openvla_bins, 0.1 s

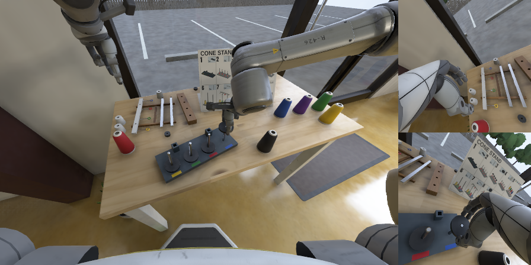R 107 -30 514, 0 66 75, 9 -74 66, 52, tips 13 14 134, 25 83 136, 7 83 135, -11 46 63. L -262 -186 422, 0 67 74, 60 60 -53, 60, tips 12 -13 134, 26 -89 136, 7 -89 135, -11 -43 71. Base. Camera 476, 0 -67 -74

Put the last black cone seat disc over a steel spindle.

129 132 132 128 128 128 93 128 128 128 128 128 128 128 128 128 128 128 128 128 128 128 128 128 128 149 128 128 128 128 128 128 128 128 128 128 128 128 128 128 128
